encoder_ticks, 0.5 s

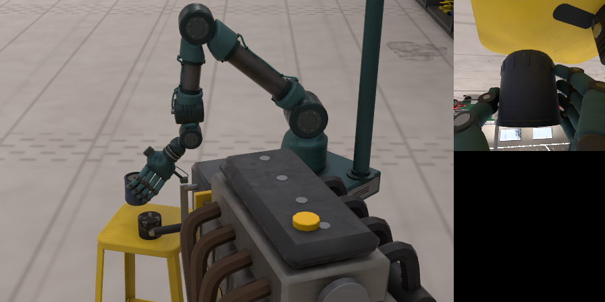R joints 37 43 139 0 -47 -90, 453 -329 756, 56 -43 -71, 61 80 0, 75, tips 0 -49 144, 35 39 146, 12 45 147, -12 44 147, -35 37 146. Camera 1616 1356 1803, -62 -67 -41, -73 68 0
2472,2541,3627,2048,1510,1023,75,0,-49,144,35,39,146,12,45,147,-12,44,147,-35,37,146

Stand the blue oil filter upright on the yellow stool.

2472,2578,3623,2049,1478,1023,59,0,-24,141,35,30,146,12,30,146,-12,29,146,-35,31,145
